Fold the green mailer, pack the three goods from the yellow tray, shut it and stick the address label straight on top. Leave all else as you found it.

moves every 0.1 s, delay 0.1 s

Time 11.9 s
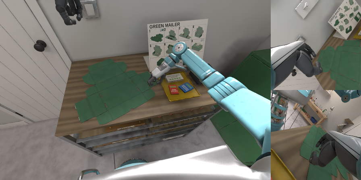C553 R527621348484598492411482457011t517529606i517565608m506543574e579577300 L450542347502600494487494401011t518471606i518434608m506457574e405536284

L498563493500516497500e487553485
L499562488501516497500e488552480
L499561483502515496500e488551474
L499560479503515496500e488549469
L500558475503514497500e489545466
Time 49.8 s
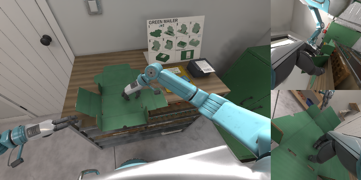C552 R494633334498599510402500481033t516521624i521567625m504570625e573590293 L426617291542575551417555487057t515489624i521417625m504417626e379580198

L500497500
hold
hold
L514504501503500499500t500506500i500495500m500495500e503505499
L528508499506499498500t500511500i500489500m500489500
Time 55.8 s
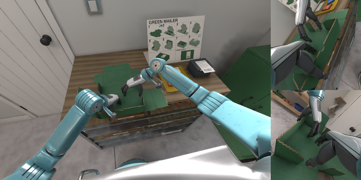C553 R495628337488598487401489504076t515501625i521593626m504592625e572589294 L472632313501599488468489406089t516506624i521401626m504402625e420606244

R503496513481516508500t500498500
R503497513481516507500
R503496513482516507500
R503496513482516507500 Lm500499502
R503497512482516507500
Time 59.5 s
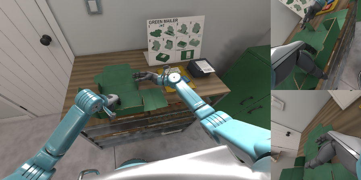C553 R500620360402502481484545588084t515497624i521596625m504596625e574600279 L472632313501599488467489406088t516506625i521403626m504401624e420606244

R502497488503500501500 Lt499497500
R503493487506500501500 Lt499495501m500503501
R503491486507500501500
R502490485507500502500e512504485 Lt499499500i500499500m500501501
R502491483507500502500e511504484 Lt499499500
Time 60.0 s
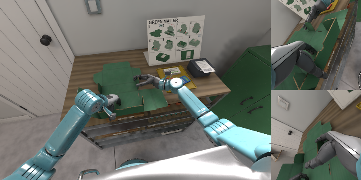C553 R501619353402502481483538591086t515497624i521596625m504599625e578603272 L472632313501599488467489406087t516504625i521405626m504401624e420606244

R503492482508500502500m500495501
R503494480509499502500m499493501 Lt500499501i500499500m499500502
R503497478510499502500m499492501 Lt500499501i500498500
R504500477509500502500m499490501
R504503477508500502500m498489501 Lt500492502i500501500m499501501
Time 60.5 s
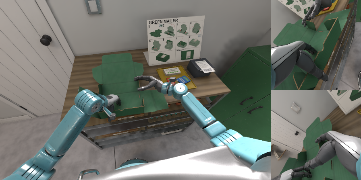C553 R503615344402503481482521596087t515497624i521596625m505602624e581606263 L472632313501599488467489406093t515510624i521403626m505401624e420607243

R503507478507499502500m498489501 Lt500489502i500504500m499503501
R502509480506499502500t500502500i500496500m497496501 Li500503500
R502512484504499501500t500504500i500495500m497500500
R502513488503500501500t500507500i500494500m497501500
R501514492502500501500t500504500i500494500m496500500
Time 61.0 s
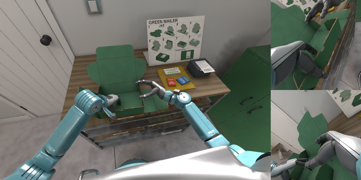C553 R505615334402502482482505598082t515500625i521593625m508599625e580609252 L472632313501599488467489406084t515503625i521406626m506402624e420607244

R500515494502500500500t500504500i500494500 Lt500497501
R501516496505500501500t500504500i500494500m494498501 Lt500498501i500499500m499501502
R500517497507499502500t500504500m494498501 Lt500499501i500498500
R500519499506499501500t500504500m493498501 Lt500499500m499501501
R500520500503500500500t500499500m493498501 Lt500498500
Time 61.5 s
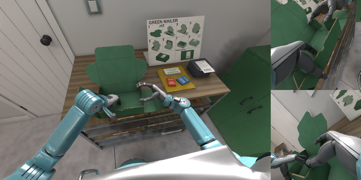C552 R505618331402502482482492598073t515506625i521584625m511603624e574611249 L472632313501599488467489406087t515505625i521405626m506401624e420607244

R500518500500500499500t497512499i500491499m493492501 Lt500494501i500502500
R499516500t495526496i499482498m493486501
R499515500496500499500t494536492i499478496m493481501 Lt500497501i499500500
Ri500486498m492480501 Lt500499501i500499500
Rt494508498i500499500m492482500 Lt500499500i500498500m499501502
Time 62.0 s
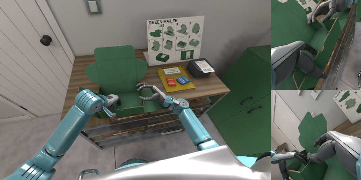C552 R506620331402502482481482597038t523530622i520566623m513599624e572612250 L471632314501599488467489406086t515504625i521405626m505401624e420607244

Rt496489504i500509503 Lt500498501m499501502
Rt497481506i500513503m492491500 Lt500494501i500501500m499503502
Rt497480505i500511502 Lt500493501i500503500
Rt497481503i500508500m493497500
Rt497484502i500506500
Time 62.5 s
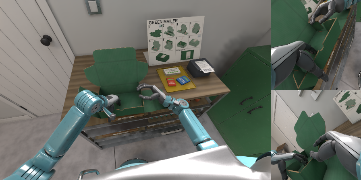C552 R506620332402502482482481596033t519532622i521574625m512586625e571612250 L471632313501599489467490406091t516508624i521405626m505399624e420607244

Rt496484501i500505500m493498500
R499514499i500505500
Rt495486501
Ri500504500 Lt499500500i500498500m499501501
Rt495487501 Lt499501500
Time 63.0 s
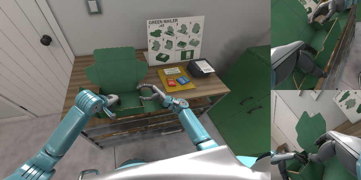C552 R505620332402502482482481597045t520524623i521579625m512589625e571612250 L472632314501599489467490406083t516502625i521406626m505402624e420607244

Lt499502500i500498500m499500501
Rm492495501 Li500498500
Lt499500500
hold
Ri500502500 Lt500496501i500501500m499501502
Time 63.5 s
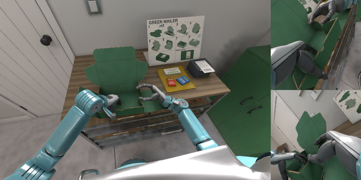C552 R505620331402502482482481597050t520521624i521581625m512591625e571612250 L472632313501599489467490406090t515506625i521402626m505401624e420607244

Rt495490501m494494500
R500512500492500498500i500503500
R500507500489500498500i500501500
R501504501488501497500t496487500i500506500m493496500
R500501501488501497500t497490500i500503500
R500499502487501498500t498491500i500506500
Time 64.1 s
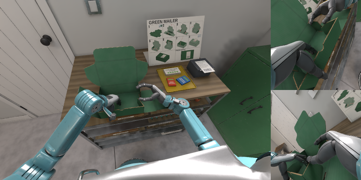C552 R505619331402502483483488598059t517513624i521582625m511590625e573612249 L472632313501599489467490406088t516505625i521403626m505401624e420607244

R500497502487501499500m493498500
R500496503488501498500t500495500i500507500m493500500
R499495503489501498500t500492500i500509500m493506500
R499496507490501499500m494507500 Lm499501501
R498499513491501499500m495506500
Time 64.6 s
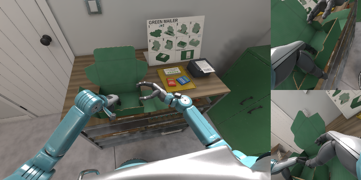C553 R505615332401502485485505599076t515502625i522592625m505592625e581610249 L472632313501599489467490406088t516505625i521403626m505402624e420607243

R497502519491500498500t500499500
R496505522490500498500
R496508526490500498500
R495509529490500499500e497494528
R496507525494500499500m497498500 Lt499498501
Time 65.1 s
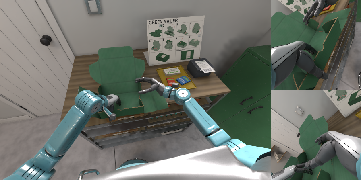C553 R504614341401502485485518597085t515497624i522596625m503599625e582607258 L472632313501599489467490406088t516505625i521403626m505401624e420607243

R497504517501500500500m498497500
R498501509503500501500m499497500
R499500505502501500500m502498500 Lt500491502i500502501m499503502
Rm503499500 Li500502500
Rm503500500
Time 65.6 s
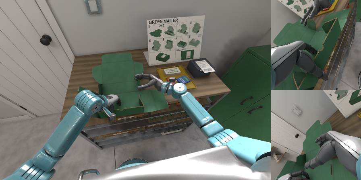C553 R503614348401502485485518597084t515497624i522596625m501596625e579606265 L472632313501599489467490406090t516507625i521404626m505401624e420607243

hold
R498501509497500500500 Lt499496500i500499500m499502501
R496501518492500499500 Lt499499500i500497500m499501501
R496504518491500499500 Lt499503499i500495499m499499501
R498508508 Lt499504499i500495499m499498501
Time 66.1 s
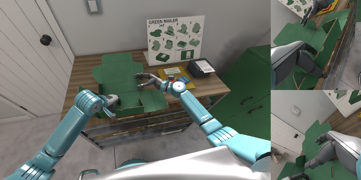C553 R502614351401502485486523596084t515497624i522596625m504596625e579605268 L472632313501599489467490406086t516503625i521404626m505402624e420607243

R499509498497500500500 Lm499497502
R500506493496500499500 Lt499501500m498496502
R501501487
R503497481501500500500 Lm498495502
R503495478506500501500
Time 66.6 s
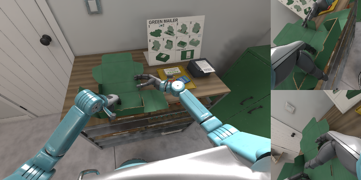C553 R502617350401502485486531594084t515497624i522596625m504596625e580605268 L472632313501599489467490406094t515509624i521399625m505402624e420607243

R503496478508500501500 Lt500498501m498494502
R504500478508500502500 Lt500497501
R503502478508500502500 Lm497493502
R503505479508500501500m498497501 Lt500496501
R502507480507500501500i500499500m497497501 Lt499496501m497493502
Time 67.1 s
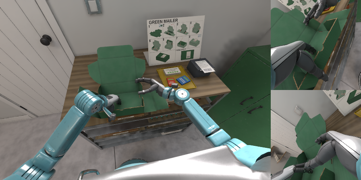C552 R504614339401502486486516598085t515497624i522596625m506599625e583608256 L472631313501599489467490406094t515509624i521399625m505401625e420607243

R502510484506499501500t500505500i500495500m498494500 Lt499496501
R502511488505499501500m498495500 Lm497492501
R501511493502500501500t500504500m498495500
Rm497495500 Lt500498500m497491500
R500506500498500500500m497495500
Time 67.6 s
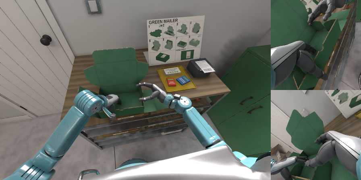C552 R505616331401502486486503599077t515502625i522591625m507596625e580610247 L472631313501599490467491406092t515507625i521399625m504401626e420607243

Rt500504500i500497500m497499500
Rt500509500i499494500m497498500 Lm498490500
Rt500499500i500501500m498497500
Rt500499500i500499500m496499501 Lt500501500m498489500
R500507500499500500500t500501500i500498500m496494501
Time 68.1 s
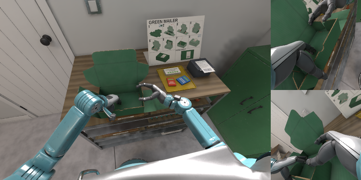C552 R505617331401502486486503599068t515508625i521587625m508594625e579610247 L472631313501599490467491406090t515505624i521399625m504401626e420607243

R501510498501500500500i500496500
R501513497504500501500t500504500i500496500m497490500 Lm498488500
R501514498508500501500m497495500
R500516500508500501500i500499500m497495500
R500518501506499501500t499504500i500496500m497498500 Lm498488499
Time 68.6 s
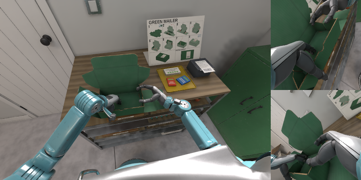C552 R505619329401501486486493599061t516509625i521584625m507587626e575612245 L472631313501599490467491406093t515507624i521399625m504401625e420607244

R500517501503500500500t496512499i500491500m497495499
R500515501500500499500t494516498i500489499m496493499 Lm498487499
R499514501t491510499i500495500
Rt491502500i500502500m496494500 Lt500501500
Rt490495500i500506500m496495500
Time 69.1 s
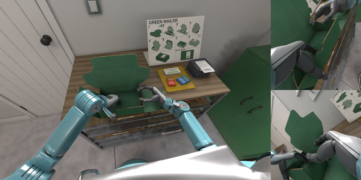C552 R506620329401501485485484598043t525522624i521574625m509586625e572612246 L472632313501599489467490406092t515506624i521399625m504400625e420607244

Rt490494500i500506500m495496500 L498510499t500505499i500496499m497482499
Rt490493500 L498503498m497481498
Ri500503500m496497500 L498492499t500503499m497481498
Rt490494500 L500478500t500499500i500500501m499492498
Rt490494500 L496464500502504498500t500493501i500510501m502514502
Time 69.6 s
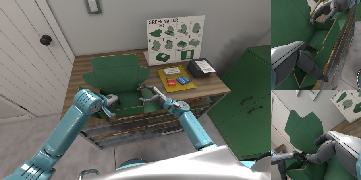C553 R506620329401501485485484598050t525518624i521581625m509584625e572612245 L471630312500599486467487406096t515511623i521395624m502382624e420606244

Rm495499500 L489457500510509496500t500488501i500515501m503524502
L478458501514512495500t500486501i500512500m502520501
Rt490494501i500501500 L470461503515513495500t500488500i500509500m501511500
L463467504515513495500t500490500i500504500m500510500
R500514499 L458473505515513495500t500498500i500504500m500512500
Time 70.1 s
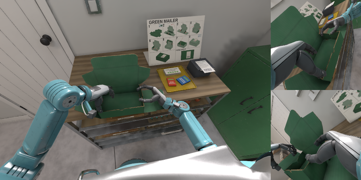C553 R506620329401501486485484598051t525517624i521582625m509585625e572612245 L463609313506600503453506412073t515496625i521411626m504405625e410602245

Rt490494500 L453480506514513495500t500498500i500504500m500506500
L451486506514513495500t500498500m500505500
L449493507514513494500t500495500m500501500e473488467
L448499507515513492500t501485499i500509499m500505499e482491469
L449507508515513491500t500499500i500502500m500501500e492497475
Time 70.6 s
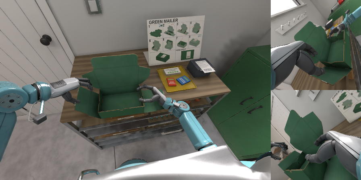C553 R506620329401501486486484598051t525517624i521582625m509585625e572612245 L440598316519594527436533431059t515490625i521417626m504416625e391595230

L452515509516512490500t500504500i500498500e501503486
L461523509516512489500e511510497
L470528509517511489500
L481531509517511488500
L492534510517510488500
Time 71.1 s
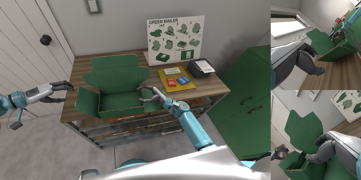C553 R506620329401501486486484598051t525517624i521582625m509585625e572612245 L418606321544577545433562459057t515489625i521418626m504417625e393598225

L503535511518509489500
L513535512518508489500
L514526509513506492500
L508513505506503497500
hold
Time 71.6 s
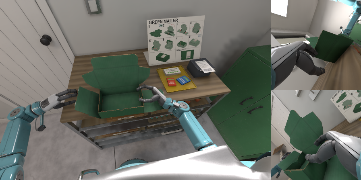C553 R506620329401501486486484598052t525517624i521582625m509585625e572612245 L420621326566550556445583491057t515489625i521418626m504417625e404601240

hold
hold
hold
hold
L500502501
hold
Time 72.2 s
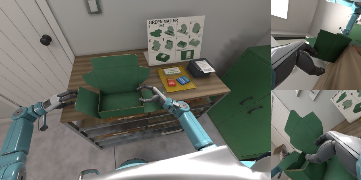C553 R506620329401501486486484598052t525517624i521582625m509585625e572612245 L421621326566549557445583493057t515489625i521418626m504417625e404601241

hold
hold
L506501502
L513500504
L521497505499501500500
L525492506498501501500
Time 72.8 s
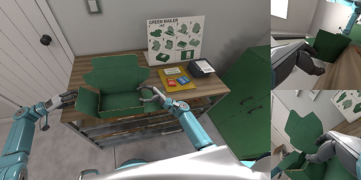C553 R506620329401501486486484598052t525517624i521582625m509585625e572612245 L423622326566549556445583493057t515489625i521418626m504417625e406602240

L526489505499501501500
L525490505
L525492505
L525493506i500499500
L525495506499502501500
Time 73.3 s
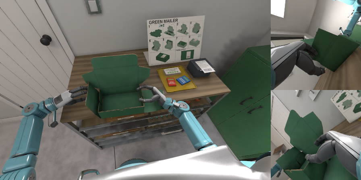C553 R506620329401501486486484598052t525517624i521582625m509585625e572612245 L435617328566551555444582492057t515489625i521418625m504417625e411605238

L524497507498503501500i500498500
L526502508498502501500i501497500
L528508507499501501500t500499500i501498500m500501500
L522509505498500506500i501497500
L514507503498500512500i500499500e494499497
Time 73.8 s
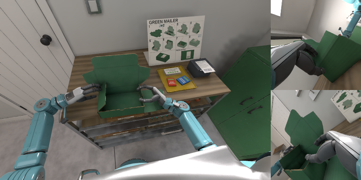C553 R506620329401501486486484598052t525517624i521582625m509585625e572612245 L449616331567553552442581493057t515489625i521418625m504417625e416607239

L507505502498500516500t500496500i500504500m500501500
L506505502497500516500t500491500i500507500m500503500
L506505502497500517500t500494500i500506500m500502500
L505505502497500518500t501494500i500506500m500502500
L505506502497500518500
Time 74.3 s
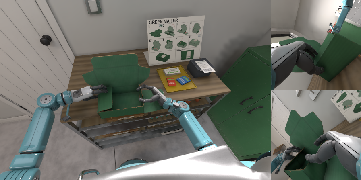C553 R506620329401501486486484598052t525517624i521582625m509585625e572612245 L454619332551570550423563489051t514486625i521419625m504420625e412605239

L505507502497500518500t501494499i500505499m500503499
L505507502497500518500t501494499i500505499
L505508502497501518500
L505508502497501517500m500501500
L504510502496500517500
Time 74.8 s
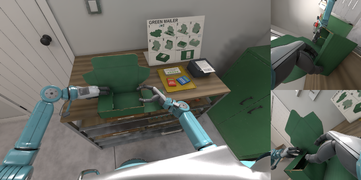C552 R506620329401501486486484598052t526517624i521582625m509585625e572612246 L455622332525585547407535487044t514482624i520424624m504422625e407602242

L504514502496500518500i501501501
L502518502497500518500t502494499i501503500m500502500
L500517501497500514500
R500513499 L499515501498500510500t501493500i500504500m500502500
R500509500 L499513501498500508500t501493500i500504500m500502500
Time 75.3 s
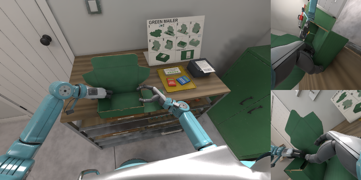C553 R505620329401501486486484598052t526517624i521582625m509585625e572612245 L454627332498590543401505486039t515480623i521427625m504424625e407600247

R500505501 L499512501498500507500t501492499i500505500m500503500
R500501501 L499508501t501491499i500505500m500504500
R499498500 L499505501499501502500t501490498i500506499m500504499
R498495500 L499503500t501489498i500506499m500504499
R498491499 L498503500t501488498i500506499m500504500
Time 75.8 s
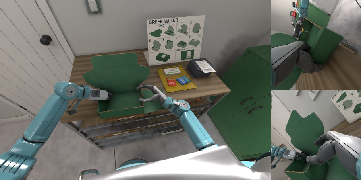C553 R505619329401502486486486598055t519513624i521582625m505585625e573612245 L453631331490591541401495486029t515475623i521432625m504429624e407599248

R499489500 L498502500t502489498i500506499
R499488500t499499500i500501500 L497502500t502490498i500508499m500504500
Lt502491498i500509498m500504499
R500497500 Lt501493498i499508498m500504499
Lt501494499i499507498m500504500
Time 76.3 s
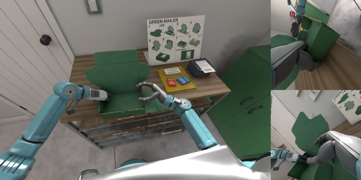C553 R505614329401502486485487598058t516511624i521583625m504584625e575612244 L452632331489591541401494487012t515464622i521439624m504435624e407599247

Lm500503500
Lt501495499i500506499m500503500
Lt501494498i500507498
Lt501493498m500502500
Li500508498m500502500
Lt501492498
Lt501489497i499510497m500503499
L500501500t501485495i499512495m500504498
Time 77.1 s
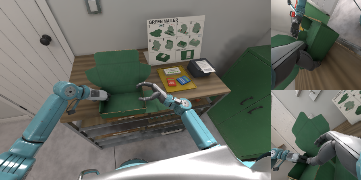C553 R505613329401502486485487598058t516510624i521583625m504584625e575612244 L452632331490591541401495487006t515462622i521442624m504441624e407599247

Lt502482493i499514494m500505498
Lt502484493
Lt502483493i500515494m500506498
hold
Li499515494
Lt502479491i498517493m501507497
Lt503476489i498519492m501508496
L500501499505500499500t502479491i499517493m500507497
L500501498513500498500t502483493i499514494m500506497
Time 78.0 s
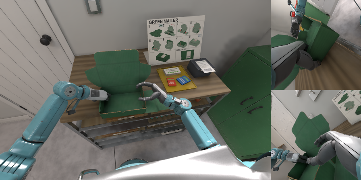C553 R505613329401502486485487598058t516510624i521583625m504584625e575612244 L453632331490591541401495487004t515461623i521443625m505442624e407599247

L500502497519501498500t501486495i499511495m500504498
L501502496520501498500t501488496i498510496
R501500500 L501502497518500498500t501490497i499509497m500503499
L501502498515500499500t501490497i499508498
L500501499513500499500t501490497i499506498e502505481
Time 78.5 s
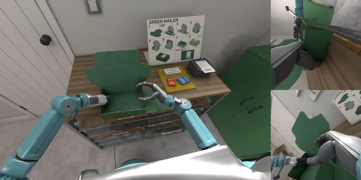C553 R505613329401502486485487598058t516510624i521583625m504584625e575612244 L453632331493576565401503487005t514463623i521444624m504442624e405603234

L499503499512500500500t501490497
L499506499512500500500t501491497
L498508499513500501500i500505498
L498512500512500501500t502490497m500501500
L498516500511501502500
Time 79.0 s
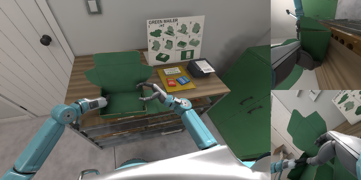C553 R505614329401502486485487598058t516510624i521583625m504583625e575612244 L453630331494563577401507486005t515463623i521444624m504442624e405605227

L498518500m500501499
L498519500508502502500
L499519500t500491497
Rm500501500
Lt500490497i499507498m500504499
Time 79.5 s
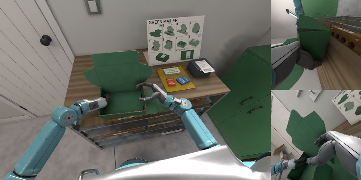C552 R505614329401502486485486598058t516510624i521583625m504583625e575612245 L453629331493561579402509484006t517463623i521443625m504441624e406606226

hold
hold
hold
R505497503 Lt500492497i500505498m500502499
R511493503501500499500m500499500e513497502 Lt500497499i500502499m500501499
